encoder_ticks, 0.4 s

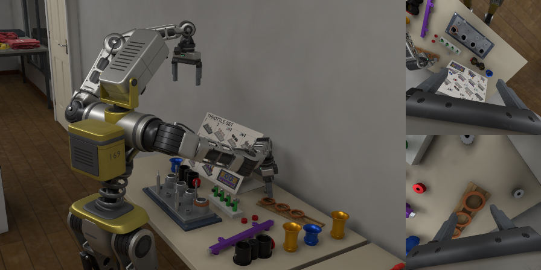R joints 62 31 -63 55 -126 83 -105, 584 -317 73, 10 -15 -98, 82 57 0, 74. L joints 145 1 -126 57 -29 100 -137, 442 26 522, 0 0 -100, 0 100 0, 110. Torso joints 473. Base. Camera -1027 -1138 931, 76 56 -33, 60 -80 2
2750,2405,1336,2673,615,2991,850,74,3699,2057,616,2698,1723,3184,490,110,473,0,0,2048

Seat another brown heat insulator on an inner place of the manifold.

2744,2398,1334,2655,612,2975,858,74,3698,2057,616,2697,1723,3184,490,110,473,0,0,2048
